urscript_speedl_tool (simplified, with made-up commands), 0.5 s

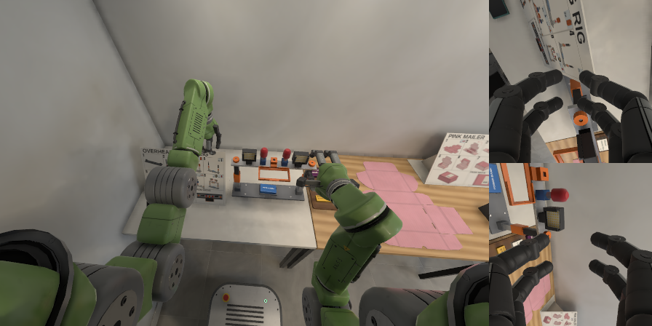R 224 418 334, 6 50 86, 1 -87 50, 45, tips 18 -31 147, 18 31 147, -18 31 147, -18 -30 147. L -141 537 527, 2 100 3, 36 -3 93, 18, tips 18 17 147, 18 -17 147, -18 -17 147, -18 17 147. Base. Camera 1668, 0 77 64, 100 0 0

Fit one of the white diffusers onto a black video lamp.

right: speedl(in_tool([-0.001, 0.000, -0.001, 0.00, 0.00, 0.00]), a=5)
right: rq_move(163)
right: set_thumb([0.000, 0.000, 0.000])
right: set_index([0.000, 0.000, 0.000])
right: set_middle([0.000, 0.000, 0.000])
right: set_ring([0.000, 0.000, 0.000])
left: speedl(in_tool([-0.002, -0.001, 0.000, 0.00, 0.00, 0.00]), a=5)
left: rq_move(219)
left: set_thumb([0.000, 0.000, 0.000])
left: set_index([0.000, 0.000, 0.000])
left: set_middle([0.000, 0.000, 0.000])
left: set_ring([0.000, 0.000, 0.000])
set_base([0.133, 0.034, -0.005])
